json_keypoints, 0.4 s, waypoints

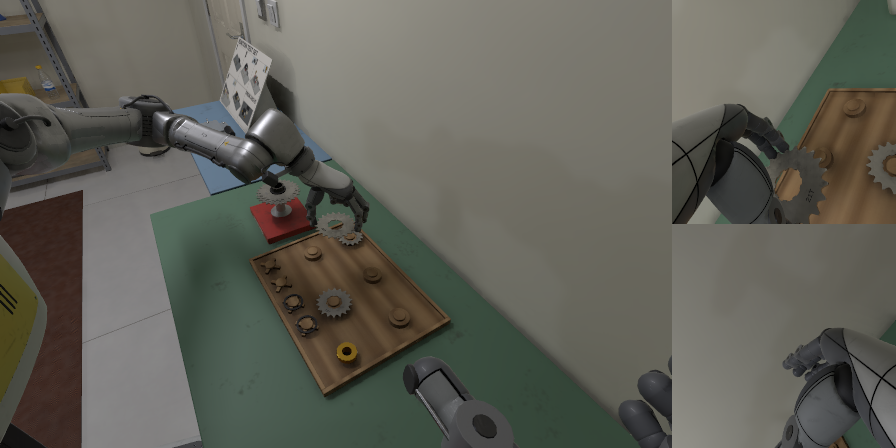R 535 -233 507, 14 99 -3, 94 -14 -31, 104, tips 9 -10 133, 25 112 135, 7 113 135, -11 113 131. L 565 316 145, 3 -1 -100, -94 33 -3, 81, tips 10 -1 134, 26 -98 135, 7 -99 135, -11 -44 66. Base. Camera 428 -276 654, 17 75 -64, 97 -25 -3
{"right": {"points": [518.5, -351.6, 510.8, 477.0, -224.2, 526.5, 593.3, -241.5, 488.4], "thumb": [8.8, -10.0, 133.1], "index": [24.9, 112.2, 134.9], "middle": [6.5, 112.7, 135.3], "ring": [-11.4, 113.1, 131.3]}, "left": {"points": [561.7, 316.9, 265.1, 517.2, 332.8, 143.6, 613.0, 299.5, 146.6], "thumb": [10.5, -0.9, 133.6], "index": [25.8, -98.0, 135.1], "middle": [6.8, -99.1, 135.2], "ring": [-10.5, -44.3, 66.0]}, "base": [0.0, 0.0, 0.000]}

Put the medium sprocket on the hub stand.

{"right": {"points": [518.4, -351.3, 510.8, 476.9, -223.8, 526.5, 593.3, -241.2, 488.5]}, "left": {"points": [501.6, 450.8, 274.0, 463.9, 467.1, 153.2, 544.4, 434.2, 154.9], "thumb": [10.5, -5.3, 133.9], "index": [25.6, -96.0, 135.2], "middle": [6.9, -96.9, 135.1], "ring": [-10.5, -44.0, 66.7]}, "base": [-0.1, 0.0, 0.000]}
